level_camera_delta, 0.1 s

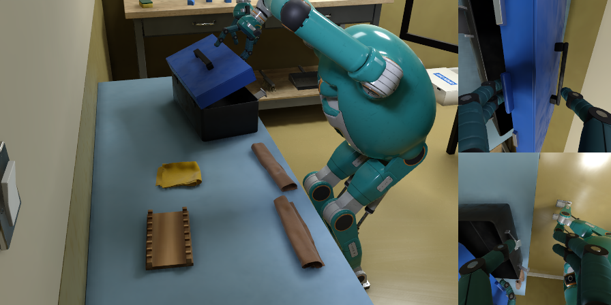R 62 587 1888, 4 94 -35, 93 9 36, 60, tips 0 -40 146, 12 38 147, -12 37 147. L -5 551 1644, -66 73 -20, -70 -69 -21, 85, tips 0 51 146, 12 -51 146, -12 -51 147. Base. Camera 788, 0 51 86, 100 0 0

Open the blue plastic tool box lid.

R500500500500500500501t500500500i500500500m500500500 L489484497501502499498t500500500i500503500m500502500 B500500500
